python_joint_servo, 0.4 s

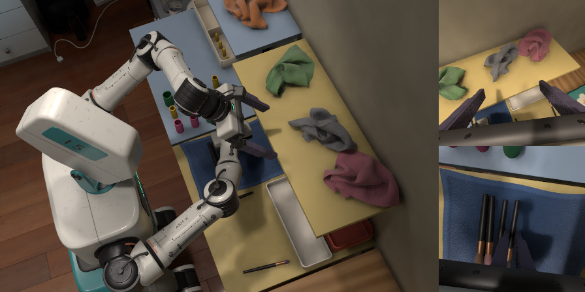R joints 88 -17 -107 54 98 -76 -19, 459 134 19, 0 0 -100, 100 -1 0, 13. L joints 120 6 -69 82 -99 99 -119, 504 -53 463, 62 -17 -77, -26 -97 0, 128. Torso joints 300. Base. Camera 267 -600 1515, 9 46 -88, 93 -35 -9
right.servo_j([1.536, -0.298, -1.867, 0.935, 1.717, -1.324, -0.337])
right.gripper.move(0.013)
left.servo_j([2.093, 0.111, -1.209, 1.427, -1.731, 1.724, -2.082])
left.gripper.move(0.128)
torso.move(0.300)
base.move(0.000, 0.000, 0.000)

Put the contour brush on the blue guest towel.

right.servo_j([1.539, -0.289, -1.867, 0.961, 1.714, -1.321, -0.320])
right.gripper.move(0.010)
